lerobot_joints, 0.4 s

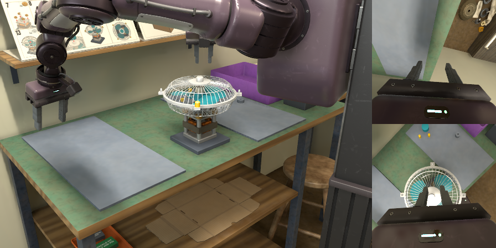R joints 142 12 -129 120 -68 21 58, 435 -139 288, 24 -34 -91, -82 -58 0, 30. L joints 112 50 -126 85 -57 7 -59, 609 338 198, 29 -2 -96, 9 100 0, 60. Torso joints 778. Base. Camera -218 866 589, 54 -74 -41, -81 -58 -1
{"right_j1.pos": 141.6, "right_j2.pos": 11.6, "right_j3.pos": -128.9, "right_j4.pos": 120.3, "right_j5.pos": -67.7, "right_j6.pos": 20.6, "right_j7.pos": 58.2, "right_grip.pos": 27, "left_j1.pos": 112.4, "left_j2.pos": 50.3, "left_j3.pos": -126.1, "left_j4.pos": 84.9, "left_j5.pos": -57.4, "left_j6.pos": 6.9, "left_j7.pos": -59.4, "left_grip.pos": 54, "t1.pos": 778.0, "forward.pos": 0.0, "left.pos": 0.0, "turn_left.pos": 0.0}

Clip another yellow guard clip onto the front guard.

{"right_j1.pos": 136.9, "right_j2.pos": 30.4, "right_j3.pos": -136.1, "right_j4.pos": 121.2, "right_j5.pos": -67.6, "right_j6.pos": 3.3, "right_j7.pos": 29.5, "right_grip.pos": 27, "left_j1.pos": 112.5, "left_j2.pos": 50.2, "left_j3.pos": -126.1, "left_j4.pos": 84.8, "left_j5.pos": -57.5, "left_j6.pos": 7.0, "left_j7.pos": -59.4, "left_grip.pos": 54, "t1.pos": 776.8, "forward.pos": 0.0, "left.pos": 0.0, "turn_left.pos": 0.0}
